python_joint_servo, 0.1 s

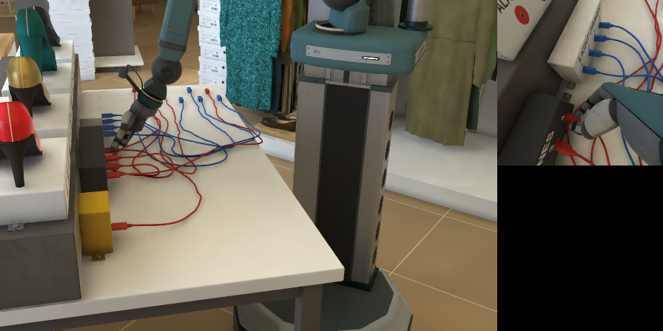R joints 57 59 106 -16 108, 394 -469 38, 79 -16 -60, -59 -49 -65, 2, tips 15 35 124, 16 60 125, 7 45 62. Torso joints 699. Base. Camera 1583 372 628, -85 -34 -41, -38 93 2
arm.servo_j([0.999, 1.038, 1.851, -0.276, 1.888])
arm.gripper.move(0.002)
arm.move_thumb(0.015, 0.035, 0.124)
arm.move_index(0.016, 0.060, 0.125)
arm.move_middle(0.007, 0.045, 0.062)
torso.move(0.699)
base.move(0.000, 0.000, 0.000)

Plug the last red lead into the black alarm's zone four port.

arm.servo_j([1.000, 1.036, 1.853, -0.276, 1.886])
arm.gripper.move(0.008)
arm.move_thumb(0.015, 0.031, 0.124)
arm.move_index(0.016, 0.064, 0.125)
